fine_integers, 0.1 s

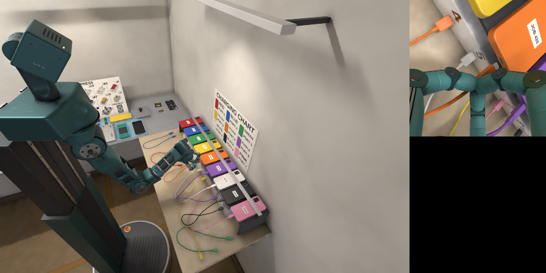R 453 253 111, 50 19 -84, 72 -63 28, 1, tips 0 -10 136, 5 3 134, -9 5 136. Base. Camera 445 -524 1016, 5 74 -67, 100 -4 3
45347,25307,11134,26561,13256,8595,63,0,-967,13635,513,296,13395,-887,512,13631,0,0,0

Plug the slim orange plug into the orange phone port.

45715,25458,11125,26465,13358,8451,0,0,134,12821,-589,-305,12472,506,-284,12412,2,0,-1
